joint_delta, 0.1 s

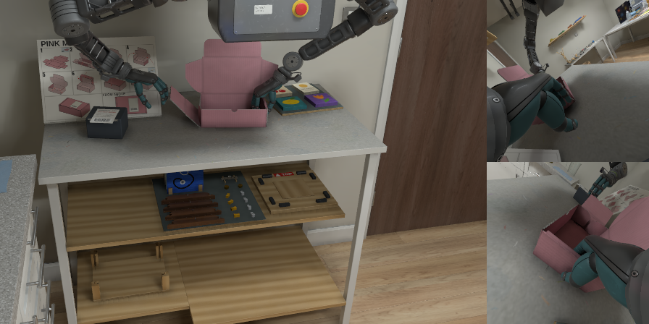R joints 56 50 -111 107 69 -21 -28, 316 -109 921, -1 0 -100, 7 100 0, 3, tips 16 39 123, 21 58 124, 4 57 123, -12 56 121. L joints 28 71 -68 93 134 -66 -120, 310 295 996, -10 -36 -93, 29 88 -37, 40, tips 15 -19 125, 21 -74 126, 4 -74 126, -13 -75 122. Torso joints 754. Base. Camera -1503 495 1732, 85 -25 -47, -26 -96 4

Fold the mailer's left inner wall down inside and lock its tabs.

R498497498495499500499497t496523489i499483493m501492496r500497499 L569393490395445420522501t500501500i500499500m500498500r500498500 B500500500
